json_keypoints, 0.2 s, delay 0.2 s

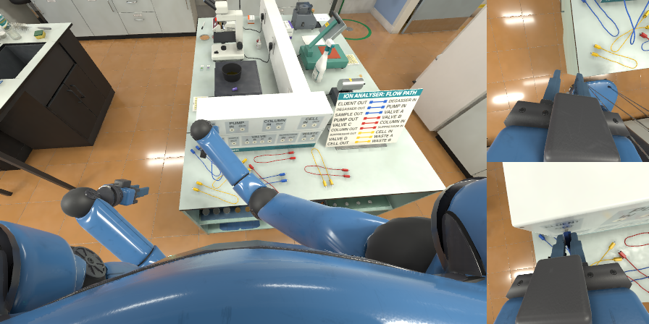R 639 105 1007, 59 0 -81, 0 -100 0, 14. L 376 359 1028, 48 -14 -87, -29 -96 0, 30. Base. Camera 95 -5 1670, 50 -4 -86, -8 -100 0
{"right": {"points": [568.7, 104.8, 1104.3, 639.1, 121.8, 1007.1, 639.0, 87.6, 1007.1]}, "left": {"points": [318.9, 376.0, 1131.8, 368.7, 335.0, 1027.6, 383.2, 382.4, 1027.7]}, "base": [0.0, 0.0, 0.000]}

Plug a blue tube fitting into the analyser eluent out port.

{"right": {"points": [579.9, 104.7, 1099.5, 655.6, 114.9, 1006.4, 655.5, 94.4, 1006.3]}, "left": {"points": [320.0, 376.1, 1131.4, 369.7, 335.1, 1027.1, 384.2, 382.4, 1027.2]}, "base": [-0.6, -0.1, 0.000]}
